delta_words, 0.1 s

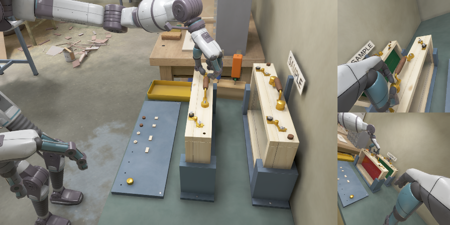R -283 436 361, 27 96 11, 90 -29 33, 119, tips 21 -14 152, 30 130 154, 6 130 155. L 111 512 861, 0 100 1, -69 -1 73, 4, tips 24 -40 133, 27 -75 135, 8 -54 93. Base. Camera 783, -4 62 79, 100 6 0

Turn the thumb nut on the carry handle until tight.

R right 2 down 1 near 1 tipaway 0t500500500 L right 3 cw 9 close 1t501499501i500500501m500499500 B500500500
